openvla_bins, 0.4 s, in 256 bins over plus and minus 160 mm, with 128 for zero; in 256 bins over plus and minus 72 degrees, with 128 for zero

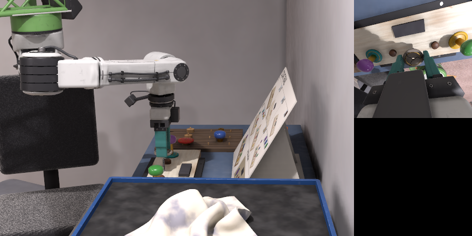R -36 84 1586, 4 97 26, -13 26 -96, 49. Base. Camera 572, -3 -97 -26

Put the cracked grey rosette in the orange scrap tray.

146 98 149 128 128 128 105 128 128 128
